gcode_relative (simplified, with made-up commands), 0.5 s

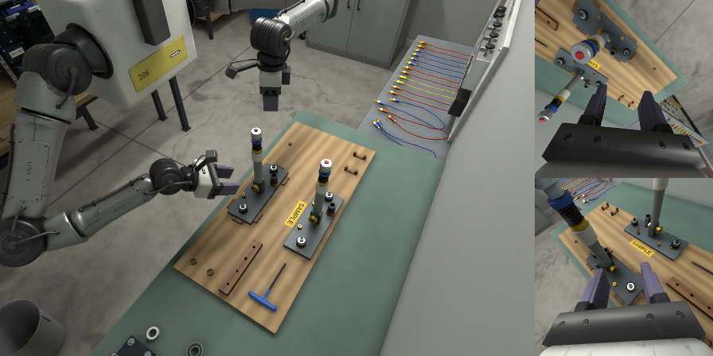R 378 -117 190, 56 68 -47, 77 -64 -1, 50. L 393 80 337, 0 0 -100, -47 88 0, 50. Base. Camera 754 -534 865, -33 54 -77, 86 51 -1

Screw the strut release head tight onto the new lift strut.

T1 G91 G1 X10.8 Y-50.1 Z2.7
T2 G91 G1 X0.2 Y81.4 Z-4.5
